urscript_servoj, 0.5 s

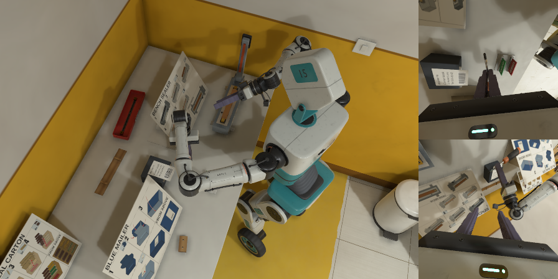R joints 97 19 -76 124 55 -61 106, 404 153 342, 47 73 -49, -37 67 65, 58. L joints 90 65 -87 104 -82 110 -5, 366 367 141, -31 9 -95, -68 -72 15, 5. Torso joints 328. Base. Camera -258 925 1788, 33 -37 -87, -69 -72 4
servoj([1.6864, 0.3341, -1.3248, 2.1581, 0.9667, -1.0729, 1.8566]) # right
rq_move(140) # right
servoj([1.5629, 1.1386, -1.5176, 1.8094, -1.4358, 1.9154, -0.0827]) # left
rq_move(245) # left
set_torso([0.328])
set_base([0.000, 0.000, 0.0000])

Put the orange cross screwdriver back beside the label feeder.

servoj([1.6876, 0.3345, -1.3238, 2.1580, 0.9675, -1.0736, 1.8565]) # right
servoj([1.4550, 1.1762, -1.5993, 2.0115, -1.7568, 1.8021, -0.2597]) # left
rq_move(254) # left
set_base([0.000, 0.000, -0.0001])
